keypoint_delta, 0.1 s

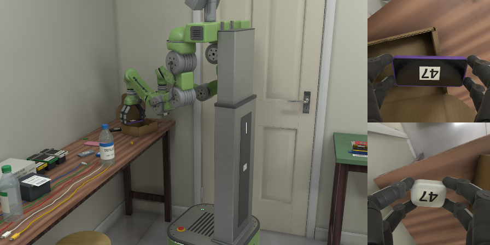R -139 625 2359, 0 100 0, -60 0 -80, 38, tips 19 -27 146, 18 27 146, -18 27 146, -18 -26 146. L -301 612 2160, 0 100 -2, -78 -1 -63, 104, tips 19 62 148, 18 -59 147, -18 -59 147, -18 62 147. Base. Camera 704, 0 28 96, 100 1 0

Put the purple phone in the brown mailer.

R500500500491500488509499512t499510497i503486496m503486496r503513496 L533496530525500498476498507t500486502i500526501m500527501r500470501 B500500500
